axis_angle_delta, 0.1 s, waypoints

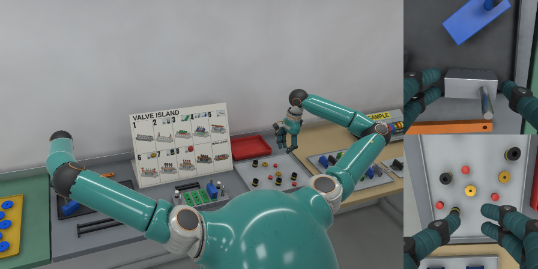R 435 -335 156, 0 0 -100, 100 1 0, 22, tips 0 -20 145, 12 19 146, -12 19 147. L 547 519 38, 0 0 -100, 9 100 0, 66, tips 0 42 146, 12 -41 147, -12 -41 147. Base. Camera -485 438 982, 76 -32 -57, -35 -94 7

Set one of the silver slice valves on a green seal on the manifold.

right position: 0.0 0.1 0.0; rotation: -0.50 -0.37 0.78 0.3; gripper: 2.2; thumb: 0.0 -0.1 0.0; index: 0.0 0.1 0.0; middle: 0.0 0.0 0.0
left position: 0.0 0.0 -0.1; rotation: -0.14 -0.41 0.90 0.5; gripper: 5.8; thumb: 0.0 -0.4 0.0; index: 0.0 0.5 0.0; middle: 0.0 0.4 0.0
base: 0.0 0.0 0.0
